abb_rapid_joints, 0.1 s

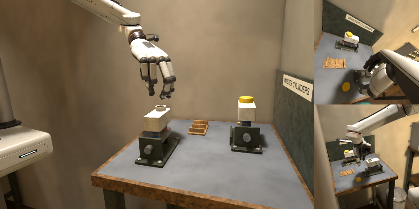R joints -63 19 97 -63 79 81, 438 450 169, 0 0 -100, 92 -39 0, 61, tips 22 25 176, 34 108 178, 9 108 178, -14 57 94, -31 56 85. Torso joints 515. Base. Camera 795 -132 277, -52 83 -22, 85 52 -6
MoveAbsJ [-62.9,19.5,96.5,-63.3,79.4,80.6], vmax, fine, tool0;
g_MoveTo 61.4;
Set_thumb [21.9,24.9,176.1];
Set_index [34.1,107.6,177.6];
Set_middle [8.7,107.6,177.6];
Set_ring [-14.1,57.3,93.7];
Set_little [-30.6,55.6,84.5];
Set_torso [514.5];
Set_base [0.0,0.0,0.0];

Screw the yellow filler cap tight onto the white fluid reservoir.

MoveAbsJ [-62.4,16.0,103.7,-60.7,63.3,76.2], vmax, fine, tool0;
g_MoveTo 61.8;
Set_thumb [21.8,24.3,176.8];
Set_middle [8.7,107.8,177.7];
Set_ring [-14.2,57.4,93.8];
Set_little [-29.9,55.8,84.0];
